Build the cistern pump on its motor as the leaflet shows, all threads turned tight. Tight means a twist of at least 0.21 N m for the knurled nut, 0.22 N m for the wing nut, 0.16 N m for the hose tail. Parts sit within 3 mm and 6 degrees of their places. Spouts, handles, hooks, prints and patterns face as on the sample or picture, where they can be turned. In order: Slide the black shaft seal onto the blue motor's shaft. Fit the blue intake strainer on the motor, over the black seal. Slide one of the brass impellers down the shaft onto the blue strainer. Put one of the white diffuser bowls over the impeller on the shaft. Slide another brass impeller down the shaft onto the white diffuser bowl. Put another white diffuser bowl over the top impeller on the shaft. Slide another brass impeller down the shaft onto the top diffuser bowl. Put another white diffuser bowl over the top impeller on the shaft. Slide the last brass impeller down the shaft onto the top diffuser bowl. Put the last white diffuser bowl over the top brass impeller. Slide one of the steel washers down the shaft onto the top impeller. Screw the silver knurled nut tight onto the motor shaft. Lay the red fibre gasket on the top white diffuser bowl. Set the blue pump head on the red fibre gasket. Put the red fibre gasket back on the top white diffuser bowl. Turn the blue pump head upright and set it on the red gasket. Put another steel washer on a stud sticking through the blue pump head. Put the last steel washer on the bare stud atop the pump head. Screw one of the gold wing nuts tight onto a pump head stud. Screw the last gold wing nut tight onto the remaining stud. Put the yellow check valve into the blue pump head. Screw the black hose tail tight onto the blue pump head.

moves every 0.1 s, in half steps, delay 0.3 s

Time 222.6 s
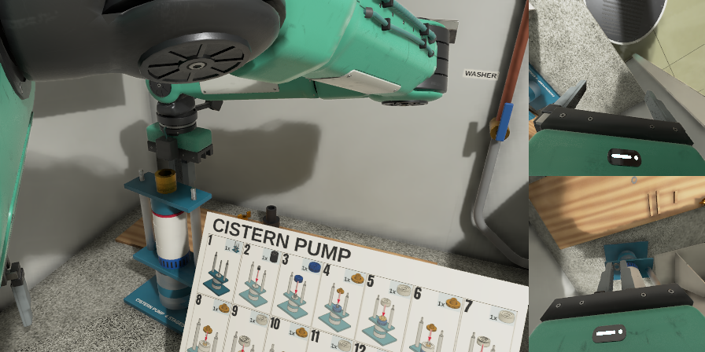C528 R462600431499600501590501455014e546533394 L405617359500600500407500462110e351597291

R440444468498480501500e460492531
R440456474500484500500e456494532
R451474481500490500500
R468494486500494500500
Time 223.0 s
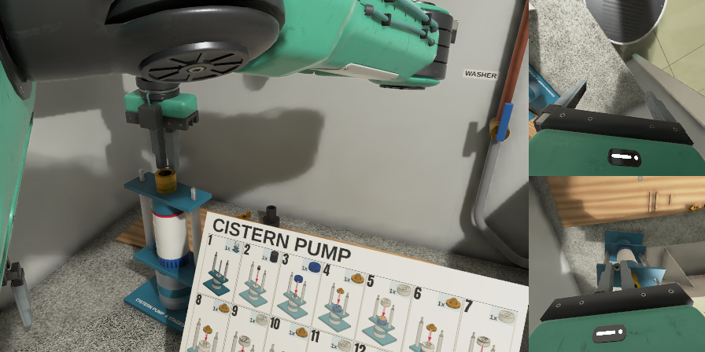C528 R456585424500600501596500471014e546528396 L405617359500600500407500462110e351597291

R482508491500496500500
R494514496
R499512496
R499506496
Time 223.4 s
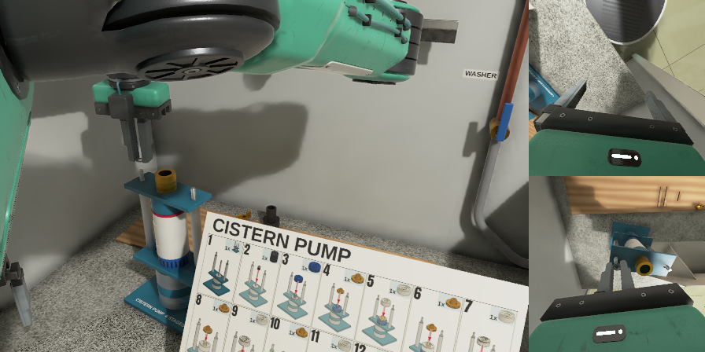C528 R447581420500600501598500478014e539528401 L404617359500600500407500462110e351597291

hold
hold
R497502499
R498506501
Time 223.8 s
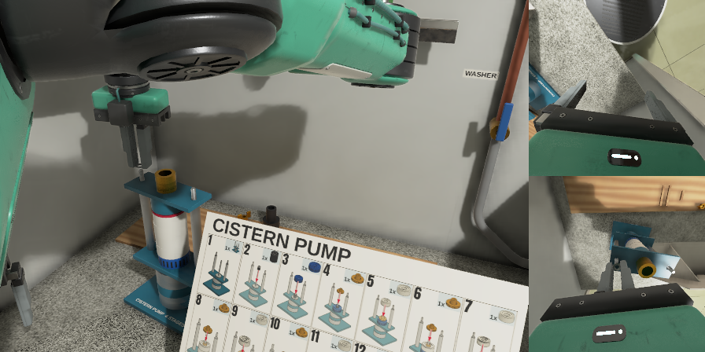C528 R447583420500600501598500478014e538529401 L405617359500600500407500462110e351597291

R500508500
R499508498
R499508496
R499506496
hold
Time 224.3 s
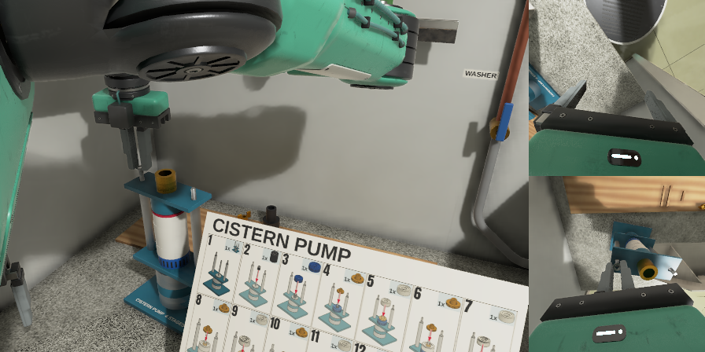C528 R447584421500600501598500478014e538530401 L404617359500600500407500462110e351597291

hold
hold
R499504496
R499510496
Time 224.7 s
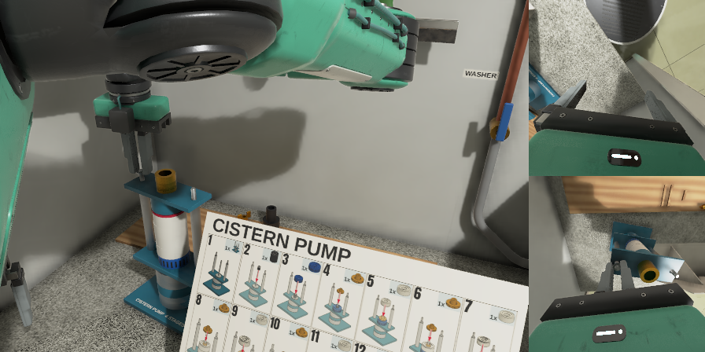C528 R447586421500600501598500478014e538530400 L405617359500600500407500462110e351597291

R497512497
R497512497
R499510496
R499508496501500502514
hold
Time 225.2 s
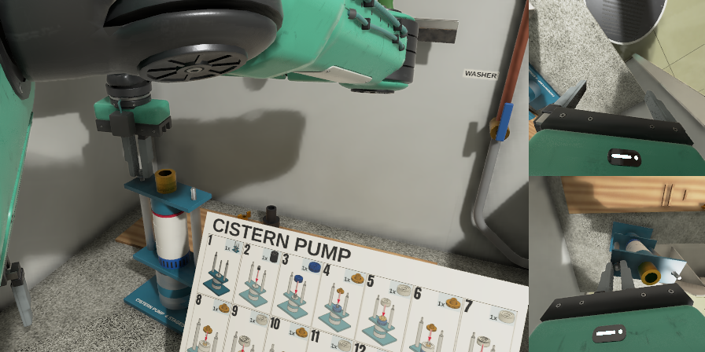C528 R447588421500600501598500478014e538531400 L405617359500600500407500462110e351597291

R499502496500500500500
hold
R499500498
R499488498
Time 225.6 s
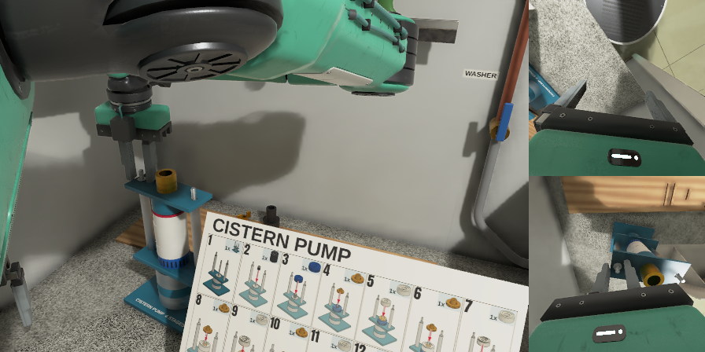C528 R447590421499600501598501478028e538532400 L404617359500600500407500462110e351597291

R501472497
R505446496
R511428494502500499500
R518430496
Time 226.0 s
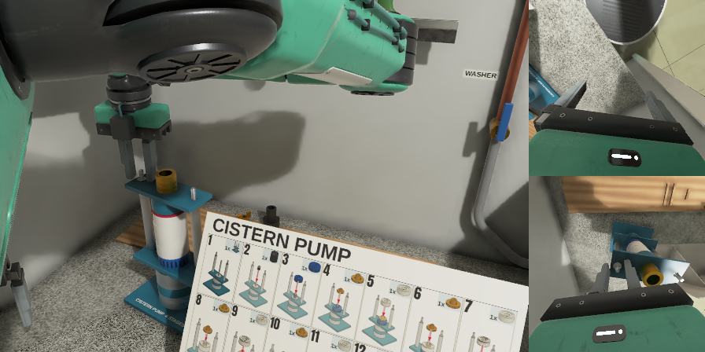C528 R447587421500600501598501478028e538531400 L405617359500600500407500462110e351597291

R523450499502502499500
R527480505502506499500
R530508515500510500500
R539538527498514501500
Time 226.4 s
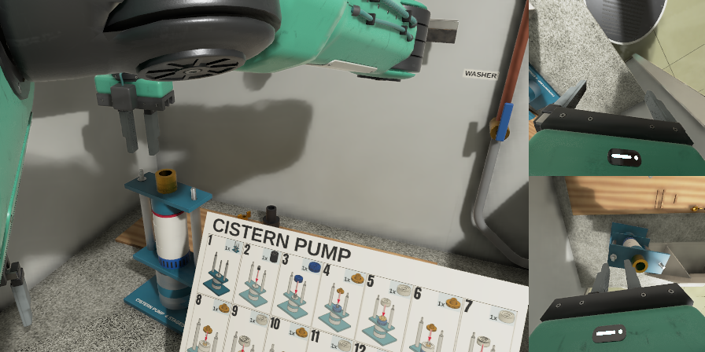C528 R450575420500600502598501478028e540527400 L404617359500600500407500462110e351597291

R546560537498516501500
R552574541500518500500
R555578544500520500504
R555578544500518500500e518506483
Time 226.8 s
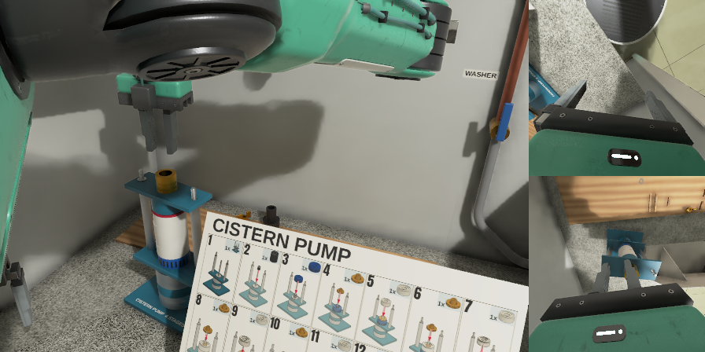C528 R459581426499600501595501469028e547526396 L405617359500600500407500462110e351597291

R556576546500516500500e513506487
R558576546500512500500
R557576544500510500500
R558576546502508499500
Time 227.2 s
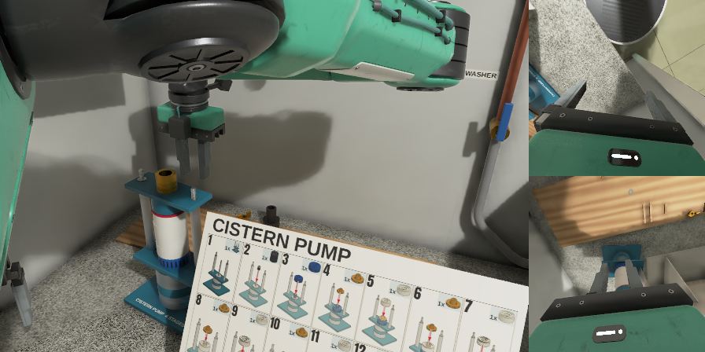C528 R469596435499600501591501458032e550528392 L405617359500600500407500462110e351597291

R556576546502506499500
R556574546502506499500
R556574546502506499500
R555574543502506499500
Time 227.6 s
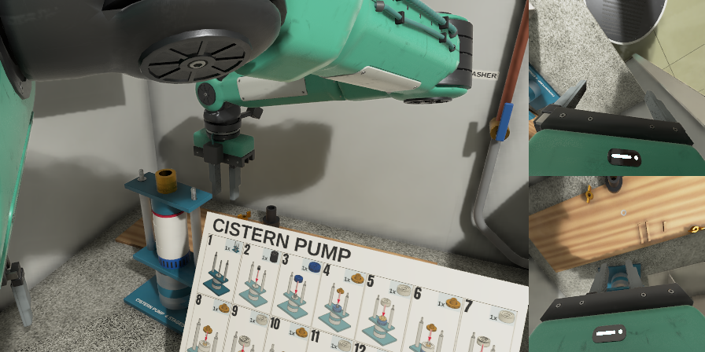C528 R481613446499600500587501451032e552531390 L405617359500600500407500462110e351597291

R549574538
R537570528502504499500
R520562516
R508548506
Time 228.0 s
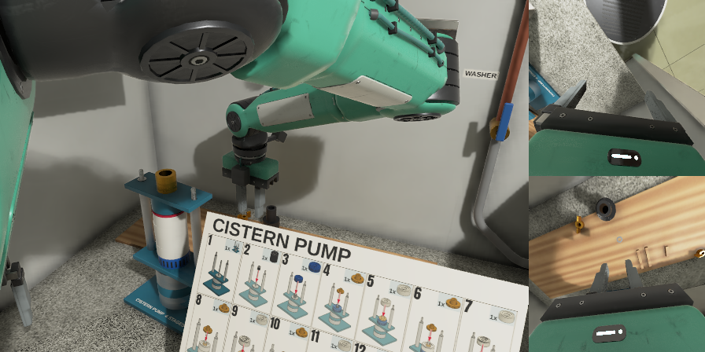C528 R493630456499600500585501448032e549537390 L405617359500600500407500462110e351597291

R502532499
R499516496
hold
R499496498
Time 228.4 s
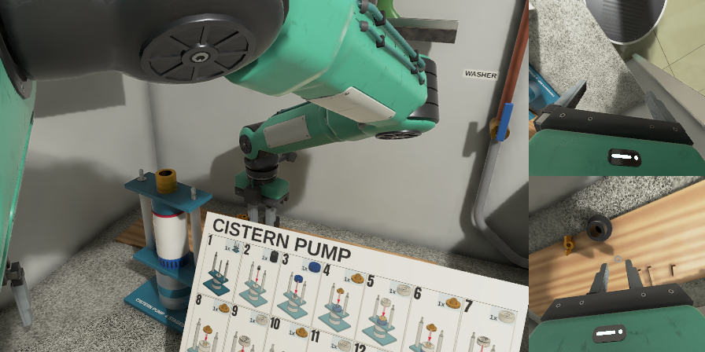C528 R497642460499600501585501447032e544543391 L404617359500600500407500462110e351597291

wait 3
R499496498
hold
R499496498
R499496498
hold
hold
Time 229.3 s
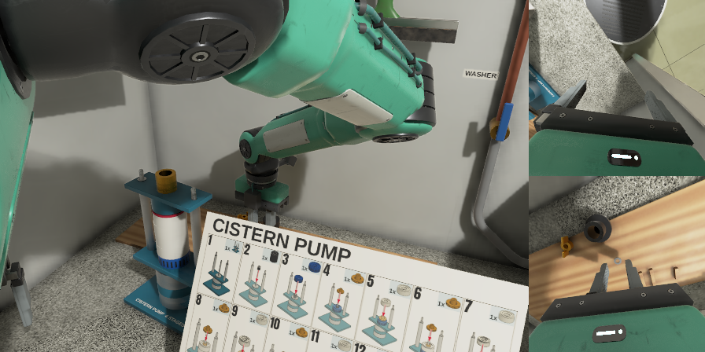C528 R497644460500600501585501447032e543544391 L405617359500600500407500462110e351597291

R499504498
R501512496
R501518496
R501522496
R499520496
R499512496
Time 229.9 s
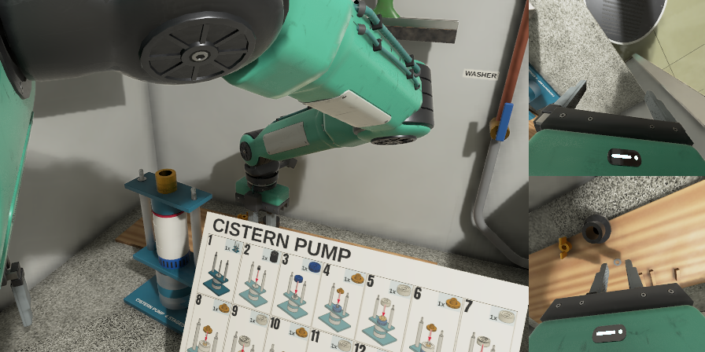C528 R498646460500600501585501447032e542545391 L405617359500600500407500462110e351597291

R499504498
hold
hold
R499500498500500500468
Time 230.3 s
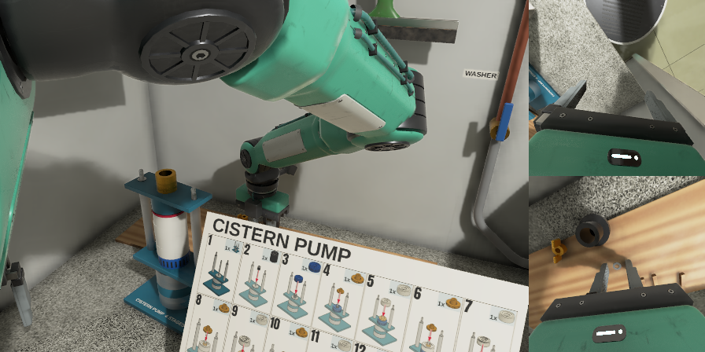C528 R498649460500600501585501447032e540547390 L404617359500600500407500462110e351597291

hold
hold
hold
R499498496
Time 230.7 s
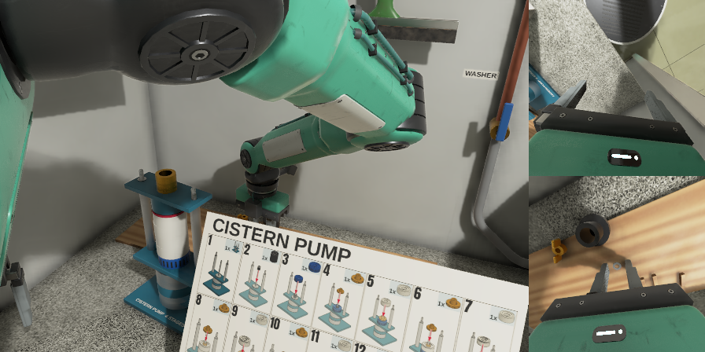C528 R498649460499600501585501447020e540547390 L405617359500600500407500462110e351597291

R499486496e501490504
R499472496e510482503
R499450496e518474502
R495434491
R489424480
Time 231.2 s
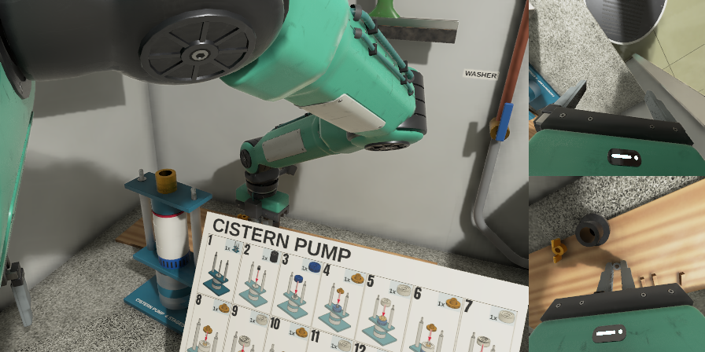C528 R497649460500600501585501447015e541546391 L405617360500600500407500462110e351597291

R481424464
R475420451
R471418440
R467418435
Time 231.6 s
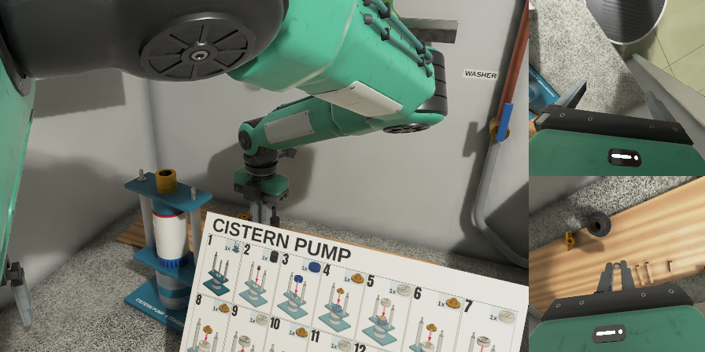C528 R497637458500600501585501447015e547540390 L405617359500600500407500462110e351596291

R467420433
R467420433
R467418433
R467418433
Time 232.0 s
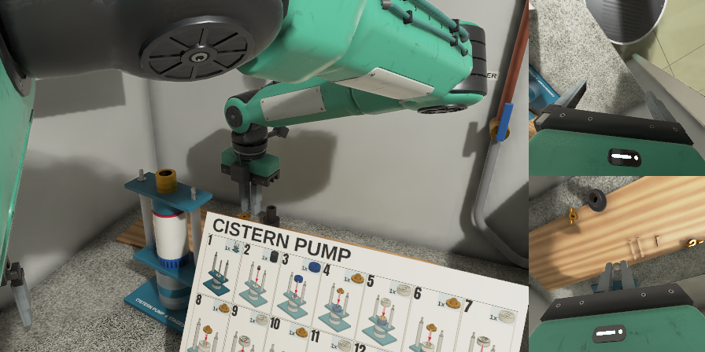C528 R491620446500600502585501447015e556532386 L405617359500600500407500462110e351596291

R468420433
R468420431
R466422431
R463428428e503480503
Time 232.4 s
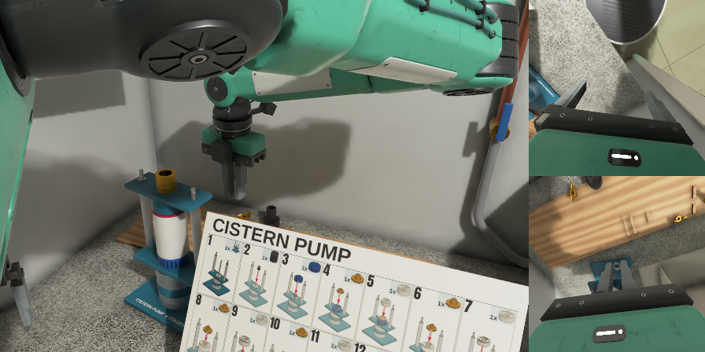C528 R485603432500600501584501447015e561525383 L405617359500600500407500462110e351596291

R461436424
R466450431
R472466442
R482488460
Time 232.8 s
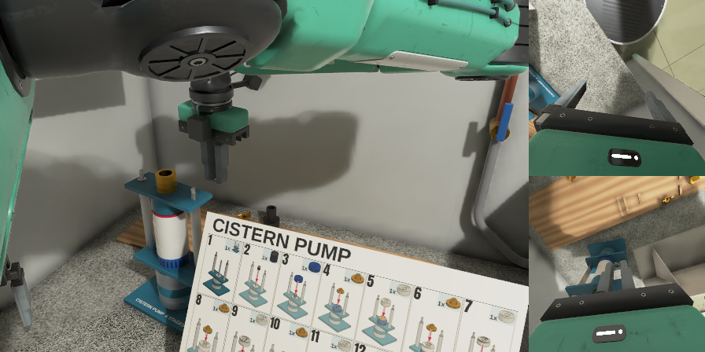C528 R477586415499600501584501446015e564520382 L405617359500600500407500462110e351596291

R490504476
R494514487
R496514493
R499508496
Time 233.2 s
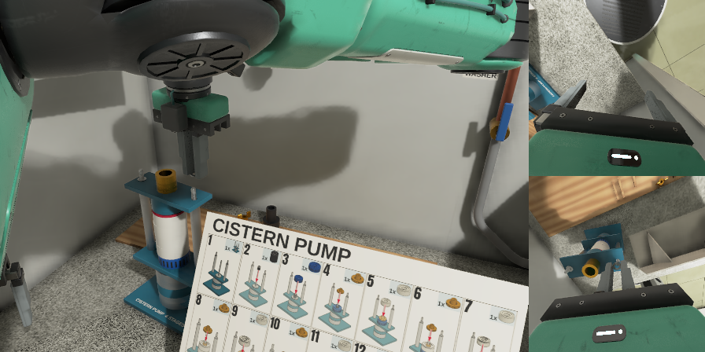C528 R472580405500600501584501446015e563520383 L404617359500600500407500462110e351596291

R499502498
hold
hold
R497502497
